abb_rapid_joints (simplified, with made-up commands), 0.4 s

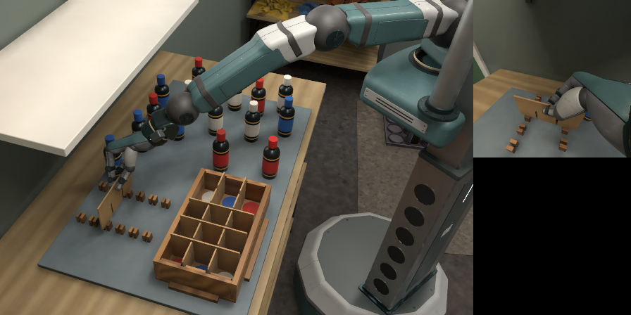R joints -70 78 43 8 51, 319 797 903, -31 52 -80, 86 51 0, 0, tips 15 39 125, 17 52 126, 6 44 67. Torso joints 698. Base. Camera -409 1058 1690, 55 -47 -69, -62 -78 4
MoveAbsJ [-69.6,78.4,42.9,8.1,51.4], v10, fine, tool0;
g_MoveTo 0.0;
Set_thumb [15.5,38.7,124.5];
Set_index [17.2,51.7,125.8];
Set_middle [6.3,44.0,67.4];
Set_torso [697.9];
Set_base [0.0,0.0,0.0];

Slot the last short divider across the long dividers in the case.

MoveAbsJ [-71.4,62.9,63.0,5.9,39.5], v300, fine, tool0;
Set_thumb [16.2,47.8,121.5];
Set_index [18.3,43.4,123.0];
Set_middle [6.3,44.0,62.7];
